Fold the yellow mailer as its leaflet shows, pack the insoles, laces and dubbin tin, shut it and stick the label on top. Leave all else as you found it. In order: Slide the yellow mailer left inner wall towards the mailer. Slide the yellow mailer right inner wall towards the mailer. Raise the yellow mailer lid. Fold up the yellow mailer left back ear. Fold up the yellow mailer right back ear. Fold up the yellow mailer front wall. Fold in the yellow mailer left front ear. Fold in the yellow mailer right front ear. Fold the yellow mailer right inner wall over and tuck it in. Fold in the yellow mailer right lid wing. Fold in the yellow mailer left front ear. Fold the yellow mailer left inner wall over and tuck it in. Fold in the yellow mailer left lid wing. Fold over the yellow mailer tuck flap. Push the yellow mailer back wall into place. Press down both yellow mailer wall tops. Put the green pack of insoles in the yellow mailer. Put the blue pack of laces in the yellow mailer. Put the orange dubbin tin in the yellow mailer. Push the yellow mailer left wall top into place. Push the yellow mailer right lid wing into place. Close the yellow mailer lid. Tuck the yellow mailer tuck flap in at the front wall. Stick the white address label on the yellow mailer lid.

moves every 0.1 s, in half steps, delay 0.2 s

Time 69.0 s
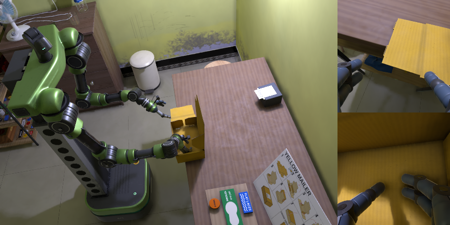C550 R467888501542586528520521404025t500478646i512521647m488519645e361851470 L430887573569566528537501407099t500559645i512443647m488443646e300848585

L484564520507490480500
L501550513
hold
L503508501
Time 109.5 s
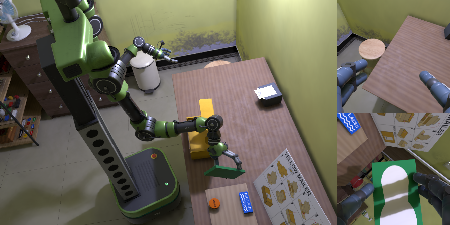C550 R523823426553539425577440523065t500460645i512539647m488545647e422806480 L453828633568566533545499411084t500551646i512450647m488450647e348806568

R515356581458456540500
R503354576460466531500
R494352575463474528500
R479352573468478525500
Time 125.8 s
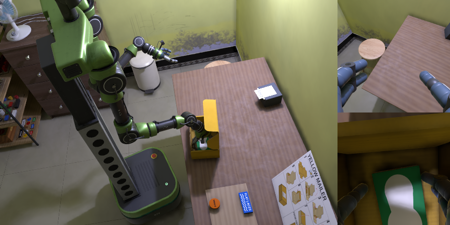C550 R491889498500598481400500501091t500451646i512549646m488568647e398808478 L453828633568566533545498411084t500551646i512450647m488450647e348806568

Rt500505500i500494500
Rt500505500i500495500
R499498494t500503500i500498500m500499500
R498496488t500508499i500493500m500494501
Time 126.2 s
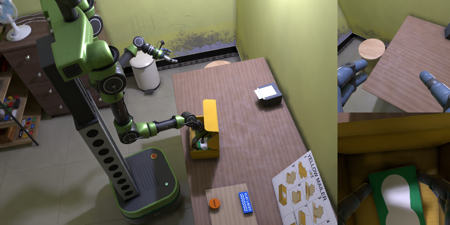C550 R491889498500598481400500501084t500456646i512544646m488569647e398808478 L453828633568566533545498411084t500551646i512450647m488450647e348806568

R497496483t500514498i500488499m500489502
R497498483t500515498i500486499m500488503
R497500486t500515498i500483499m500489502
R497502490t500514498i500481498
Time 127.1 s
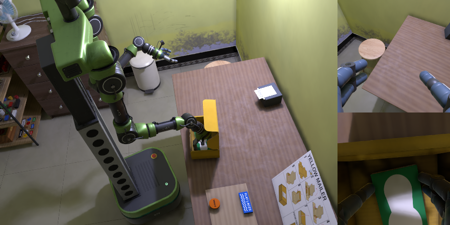C550 R491889495499598481400500501071t500462645i512546646m488553649e397808478 L452828633568566533545498411084t500551646i512450647m488450647e348806568

Rt500509499i500484499m500499500
Rt500503500i500495500
Rt500499500i500501500m500501500
Rt500498500i500502500m500503500
Rt500497500i500502500m500504501
Rt500496500i500503500m500506501
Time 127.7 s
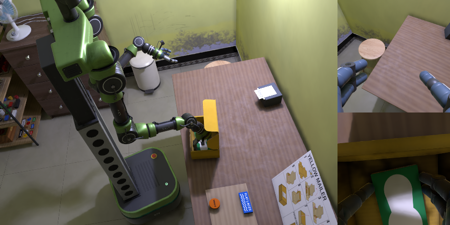C550 R491889495500598481400500501074t500460645i512548646m488553649e397808478 L453828633568566533545498411084t500551646i512450647m488450647e348806568

Rt500486500i500505500m500512499
Rt500488500m500515497
Rm500515496
R497498499t500497500i500501500m500508497
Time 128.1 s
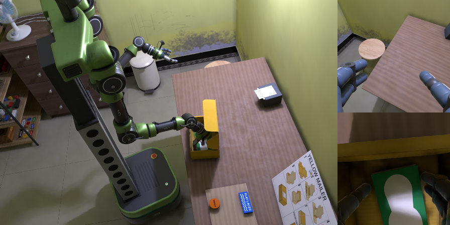C550 R491889495500598481400500501092t500449645i512552646m488563648e397808478 L453828633568566533545498411084t500551646i512450647m488450647e348806568

Rm500499499
Rm500495500
hold
Rm500496500
Rm500495500
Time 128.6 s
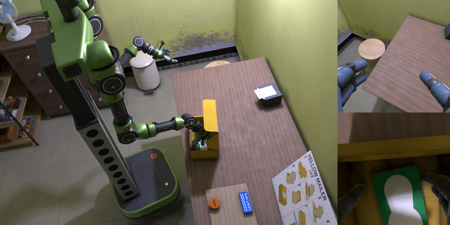C550 R491889495500598481400500501096t500446645i512553646m488564646e396808478 L453828633568566533545498411084t500551646i512450647m488450647e348806568

Rm500494500
Rm500494500
Rm500493500
R498494501m500493500
R497468504
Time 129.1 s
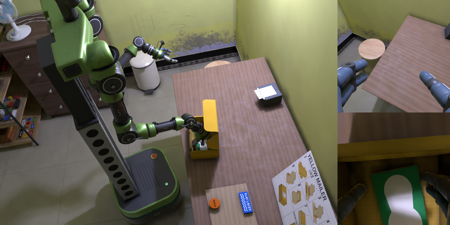C550 R491889495500598481400500501092t500446645i512553646m488558646e396808478 L453828633568566533545498411084t500551646i512450647m488450647e348806568

R497438506
R491408509501500497500
R481392511
R447388511500500488500
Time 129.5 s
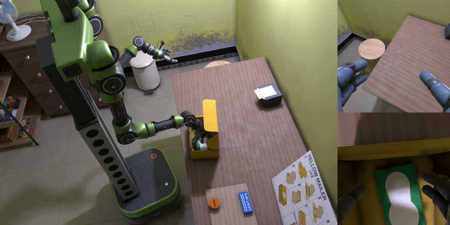C550 R491878496501598481400501501090t500446645i512553646m488553646e394807477 L453828633568566533545498411084t500551646i512450647m488450647e348806568

R415390508501502481500
R397386500504514475500
R405378494513528470500
R431372488529552466500
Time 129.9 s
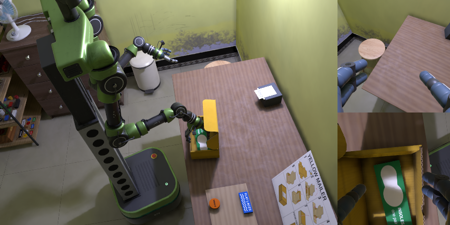C550 R480861497510598482401510503090t500446645i512553646m488553646e380804468 L453828633568566533545498411084t500551646i512450647m488450647e348806568

R463370486546572463500
R494378494558582461500
R517390502563582458500
R536404512567580456500
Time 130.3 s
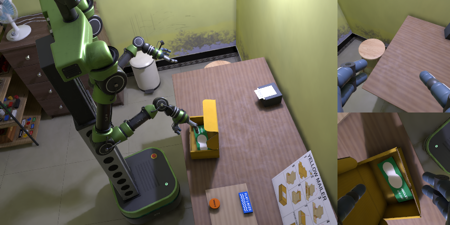C550 R471839496527596498413525542090t500446645i512553646m488553646e369798458 L452828633568565533545498411084t500551646i512450647m488450647e348806568

R551414517570576454500
R567422522573572455500
R577430523575568454500
R586438523578566452500
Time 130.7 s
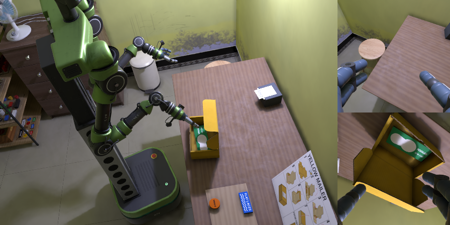C550 R480823499555582517450516585090t500446645i512553646m488553646e370799458 L452828633568565533545498411084t500551646i512450647m488450647e348806568

R591444520579566453500
R596450515582564454500
R597452510582564454500
R595460502583562456500
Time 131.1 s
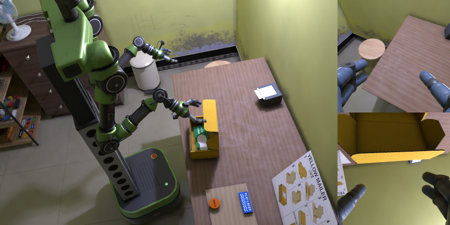C550 R499811503585548521491474596090t500446645i512553646m488553646e378803464 L452828633568566533545498411084t500551646i512450647m488450647e348806568

R593466494585562459500
R589476483587562463500
R582484470588562465500
R573492459588564469500
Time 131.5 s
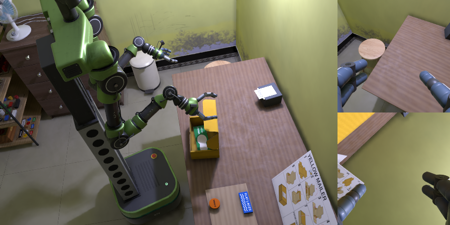C550 R515805502598519503512430570090t500446645i512553646m488553646e389806472 L453828633568566533545498411084t500551646i512450647m488450647e348806568

R563500449589564471500
R558512440589566475500
R553526436590566477500
R556536432590566480500
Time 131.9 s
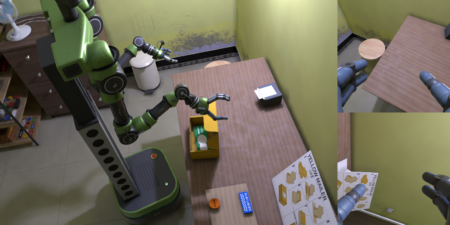C550 R526805494596509475515404525090t500446645i512553646m488553646e399808479 L453828633568566533545498411084t500551646i512450647m488450647e348806568

R560546430588566481500
R567554431589568483500
R573560430587570484500
R582562429587570484500
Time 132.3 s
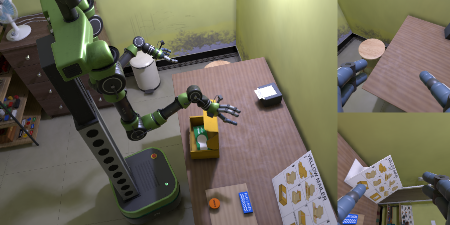C550 R537813481581520445502405468090t500446645i512553646m488553646e411808483 L453828633568566533545498411084t500551646i512450647m488450647e348806568

R590562427585572485500
R598558425584572483500
R603550422584574483500
R607540417582574482500
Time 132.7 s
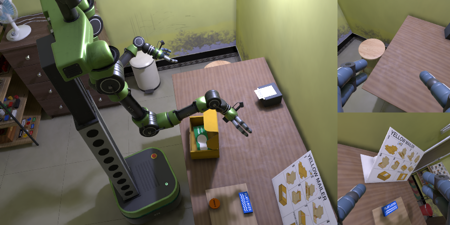C550 R554826467553549431465439429090t500446645i512553646m488553646e431804484 L453828633568566533545498411084t500551646i512450647m488450647e348806568

R605528416579572481500
R590516427566562484500
R566506442550548488500
R538500465530528492500
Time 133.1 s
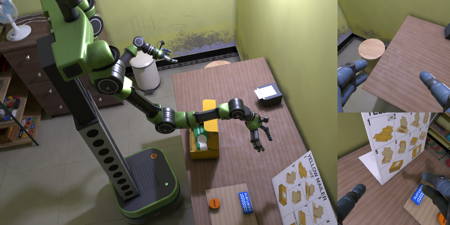C550 R571832453532574441431476432090t500446645i512553646m488553646e453794479 L453828633568566533545499411084t500551646i512450647m488450647e348806568

hold
R501496497
hold
hold
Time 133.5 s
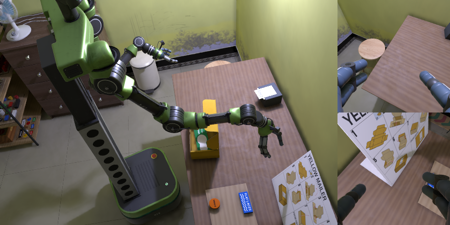C550 R575832450529579446424484437090t500446645i512553646m488553646e459790476 L453828633568566533545499411084t500551646i512450647m488450647e348806568

hold
hold
R498502501 L498502501
R498510501e503512501 L498512501e501514502
R498526501e503528501 L497528502e501530502
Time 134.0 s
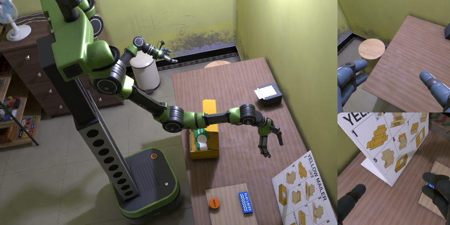C550 R575832450529579446425484436090t500446645i512553646m488553646e459790476 L453828633568566533545499411084t500551646i512450647m488450647e348806568

R498542501e503544501 L497546499e501546502
R497556499e501550502 L498558501e500552500
R497562499e500552500 L497564499e500552500
R497558499e500552500 L498558501e500552500
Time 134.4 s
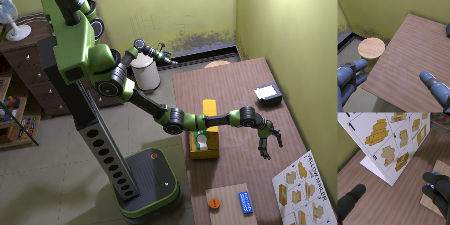C550 R575839450529579446425484436090t500446645i512553646m488553646e459796476 L453835633568566533545499411084t500551646i512450647m488450647e348812568

R498550501e501552502 L496552500e501552502
R497548502e501552502 L498550501e501552502
R497548502e501550502 L498550501e501552502
R498550501e501550502 L498550501e501550502
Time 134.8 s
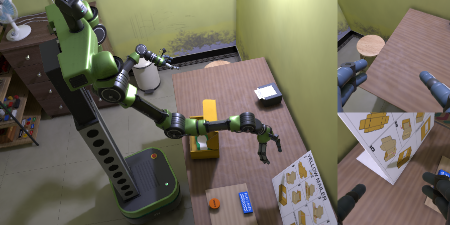C550 R575850450529579446425484436090t500446645i512553646m488553646e459806476 L453846633568566533545499411084t500551646i512450647m488450647e348821568

R498548501e503550501 L498548501e501552502
R497546499e503550501 L497548499e501552502
R497544499e503550501 L497546499e501552502
R497536499e503550501 L497538499e502552503
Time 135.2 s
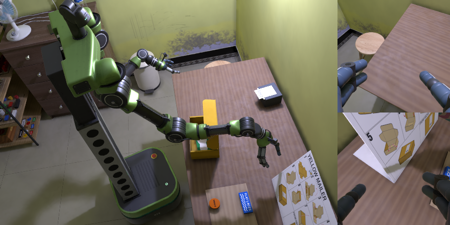C550 R575858450529579446425484436090t500446645i512553646m488553646e459815476 L453854633568566533545499411084t500551646i512450647m488450647e348830568

R498522501e503534501 L498524501e502538503
hold
hold
hold
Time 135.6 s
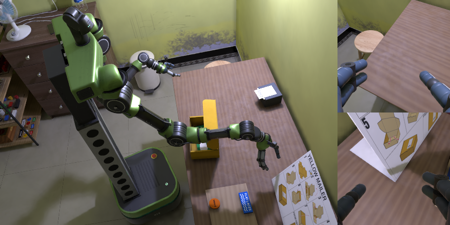C550 R575863450529579446425484436090t500446645i512553646m488553646e459821476 L453859633568565533545499411084t500551646i512450647m488450647e348837568

hold
R492506482t500503500i500497500m500498500
R490514466t500511500i500489500m500489500
R502526462500502500500t500513500i500487500m500487500
R519532473t500513500i500487500m500487500
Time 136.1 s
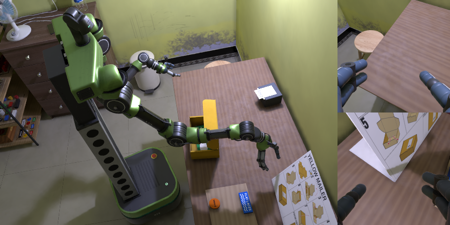C550 R574864448529579446425484436083t500450645i512550646m488550646e459822475 L453859633568566533545498411084t500551646i512450647m488450647e348837568

R535534485t500512500i500487500m500488500
R538536490t500512500i500488500m500488500
R537534488t500507500i500495500m500495500
R532530487t500502500i500498500m500498500
